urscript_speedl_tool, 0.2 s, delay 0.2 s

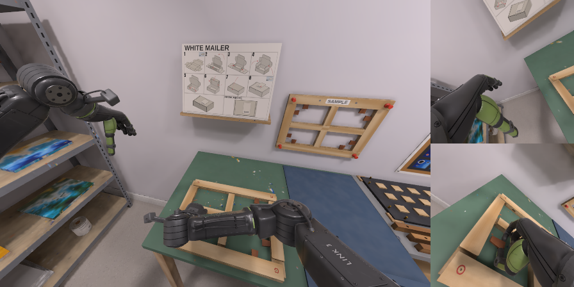R -86 572 306, 0 100 6, 24 -6 97, 9, tips 18 30 107, 18 63 108, 6 45 63, -10 43 55, -22 42 50. L -306 252 405, 0 100 1, -5 1 -100, 96, tips 15 12 123, 21 -106 124, 4 -106 125, -13 -107 122, -28 -104 102. Base. Camera 589, 0 54 84, 100 0 0

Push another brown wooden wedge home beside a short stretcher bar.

speedl(in_tool([0.010, 0.003, 0.022, -0.07, 0.01, 0.00]), a=5) # right
rq_move(255) # right
set_thumb([0.000, 0.000, 0.000]) # right
set_index([0.000, 0.000, 0.000]) # right
set_middle([0.000, 0.000, 0.000]) # right
set_ring([0.000, 0.000, 0.000]) # right
set_little([0.000, 0.000, 0.000]) # right
speedl(in_tool([0.000, 0.000, 0.000, 0.00, 0.00, 0.00]), a=5) # left
rq_move(0) # left
set_thumb([0.000, 0.000, 0.000]) # left
set_index([0.000, 0.000, 0.000]) # left
set_middle([0.000, 0.000, 0.000]) # left
set_ring([0.000, 0.000, 0.000]) # left
set_little([0.000, 0.000, 0.000]) # left
set_base([0.000, 0.000, 0.00])
